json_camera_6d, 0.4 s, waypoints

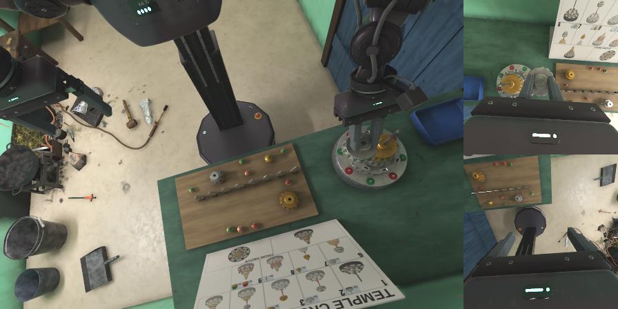R -290 -66 427, 19 31 93, -95 28 10, 110. L 280 -27 483, 28 72 63, -96 28 10, 28. Base. Camera 778, -19 -31 -93
{"right": {"position": [-0.290, -0.066, 0.427], "rotation": [0.235, 0.908, -0.348, -0.954, 0.284, 0.099], "gripper": 0.110}, "left": {"position": [0.280, -0.027, 0.483], "rotation": [0.104, 0.634, -0.766, -0.956, 0.277, 0.100], "gripper": 0.028}, "base": [0.000, 0.000, 0.000]}

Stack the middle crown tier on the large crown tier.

{"right": {"position": [-0.289, -0.067, 0.427], "rotation": [0.235, 0.907, -0.349, -0.954, 0.284, 0.098], "gripper": 0.110}, "left": {"position": [0.360, -0.074, 0.468], "rotation": [0.104, 0.635, -0.765, -0.955, 0.280, 0.103], "gripper": 0.000}, "base": [0.000, 0.000, 0.000]}
